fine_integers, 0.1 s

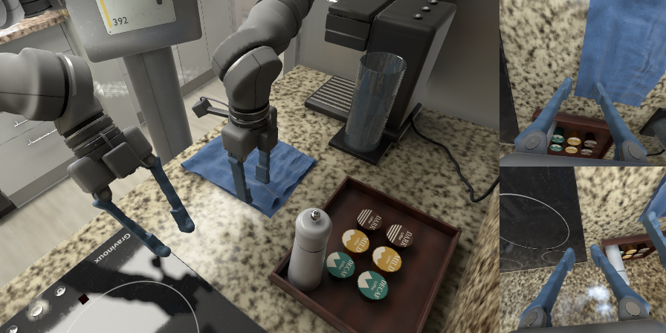R 702 -92 117, 52 29 -81, -48 88 0, 33. L 614 79 51, 3 -1 -100, -50 86 -2, 44. Camera 987 -74 521, -65 26 -72, 41 91 -4
70223,-9187,11717,-6292,24442,2061,3290,61449,7878,5076,-8099,30104,-193,4427

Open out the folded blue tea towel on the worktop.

70234,-9159,11727,-6291,24445,2056,3290,61500,7925,4700,-8100,30072,-204,4427
